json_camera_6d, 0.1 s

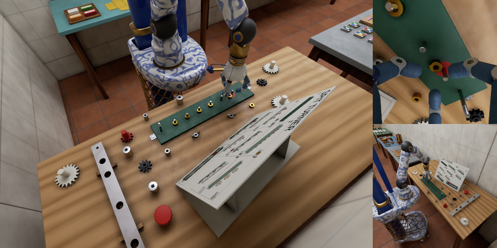R 184 -134 733, 5 57 82, 53 -71 46, 39, tips 0 -27 133, 23 14 133, -24 14 133. Base. Camera 1423, -5 -57 -82
{"arm": {"position": [0.184, -0.134, 0.733], "rotation": [-0.844, -0.417, 0.336, 0.534, -0.711, 0.458], "gripper": 0.039, "thumb": [0.000, -0.027, 0.133], "index": [0.023, 0.014, 0.133], "middle": [-0.024, 0.014, 0.133]}, "base": [0.000, 0.000, 0.000]}

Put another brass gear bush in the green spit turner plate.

{"arm": {"position": [0.184, -0.132, 0.737], "rotation": [-0.825, -0.442, 0.352, 0.563, -0.696, 0.446], "gripper": 0.035, "thumb": [0.000, -0.023, 0.133], "index": [0.020, 0.012, 0.133], "middle": [-0.022, 0.013, 0.133]}, "base": [0.000, 0.000, 0.000]}
